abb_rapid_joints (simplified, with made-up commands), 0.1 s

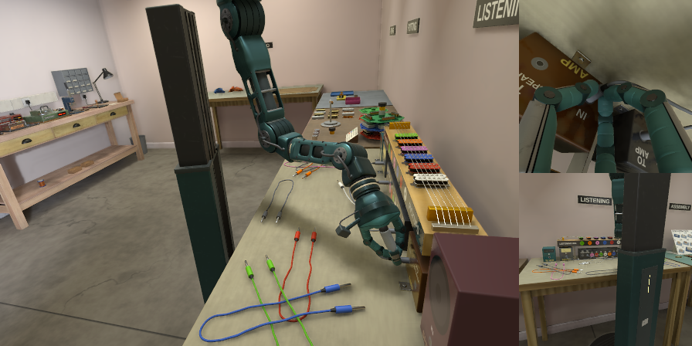R joints 53 13 82 -23 -49 -122, 378 -402 47, 36 -15 -92, 11 99 -12, 5, tips 0 -18 153, 6 3 148, -7 4 151. Torso joints 811. Base. Camera 121 -963 505, -4 92 -38, 100 0 -10
MoveAbsJ [52.9,13.1,82.3,-22.6,-49.1,-122.2], v10, fine, tool0;
g_MoveTo 5.3;
Set_thumb [0.0,-18.3,152.8];
Set_index [6.0,3.5,148.5];
Set_middle [-6.6,3.8,150.6];
Set_torso [811.0];
Set_base [0.0,0.0,0.0];

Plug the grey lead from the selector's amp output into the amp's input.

MoveAbsJ [53.2,12.2,83.8,-22.0,-49.0,-122.9], v60, fine, tool0;
g_MoveTo 14.8;
Set_thumb [0.0,-19.3,151.8];
Set_index [16.5,9.0,151.5];
Set_middle [-16.2,9.3,151.6];
Set_base [0.5,0.0,0.1];
